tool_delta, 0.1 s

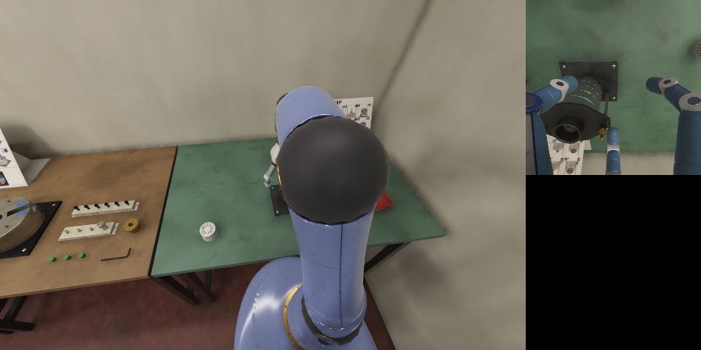R 66 504 431, 0 100 1, -92 -1 39, 94, tips 0 -57 147, 46 27 147, -47 27 147. Base. Head -9 49. Camera 1617, 0 75 66, 100 0 0

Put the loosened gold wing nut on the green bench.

R484505496500500507483t500506500i490494500m510494500 B500500500
